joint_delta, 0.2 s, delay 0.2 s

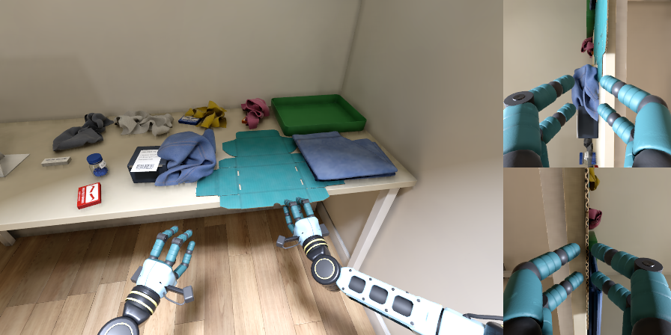R joints 23 40 -56 87 107 38 -58, 623 -213 781, 99 10 0, 0 1 100, 11, tips 19 -15 130, 19 12 129, -19 12 129, -19 -12 129. L joints 19 49 -63 111 108 33 -65, 520 93 823, 89 -45 0, 0 0 -100, 26, tips 19 21 131, 19 -21 131, -19 -21 131, -19 20 131. Torso joints 610. Base. Head -9 38. Camera 138 -13 1323, 78 -12 -62, -15 -99 0

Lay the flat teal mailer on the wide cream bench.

R519482502469501483502492t500507502i500497502m500497502r500503502 L532476481405339441680502t500501500i500499500m500499500r500501500 B500500500
